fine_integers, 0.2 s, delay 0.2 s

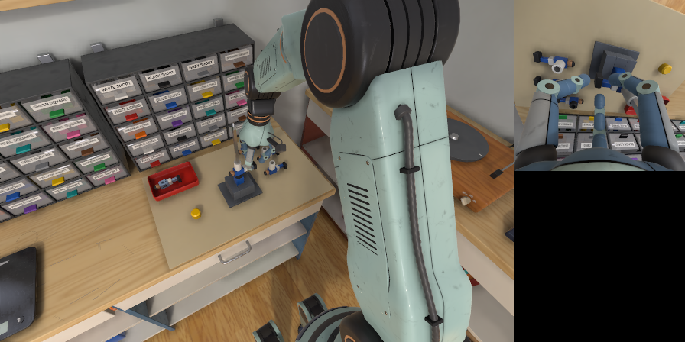R 474 -43 133, -1 11 -99, 27 96 10, 32, tips 0 -24 146, 21 12 146, -20 12 146. Base. Head -28 52. Camera 42 175 693, 55 -29 -78, -47 -88 0
47440,-4290,13316,-4305,-30787,-1656,3238,0,-2436,14590,2124,1190,14605,-2046,1228,14641,0,0,0,-4862,9012

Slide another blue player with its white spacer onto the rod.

47733,-7758,15335,-4307,-30786,-1657,3237,0,-2418,14615,2117,1174,14610,-2030,1231,14646,-11,-22,0,-4857,9011
